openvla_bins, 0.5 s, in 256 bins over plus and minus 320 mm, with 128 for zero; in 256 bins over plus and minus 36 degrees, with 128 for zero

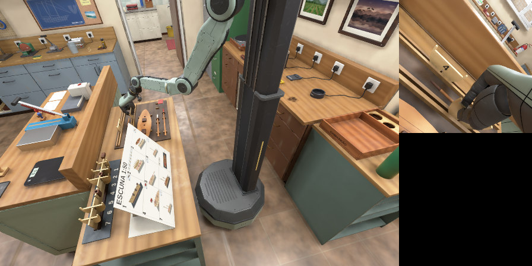R -480 -139 1259, 3 60 80, -98 18 -10, 0, tips 20 49 148, 23 67 150, 8 52 84, -13 49 75. Base. Camera 796, -7 -73 -68

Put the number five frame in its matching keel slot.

127 112 113 128 128 128 0 128 128 128 128 128 128 128 128 126 128 128 126 128 128 128
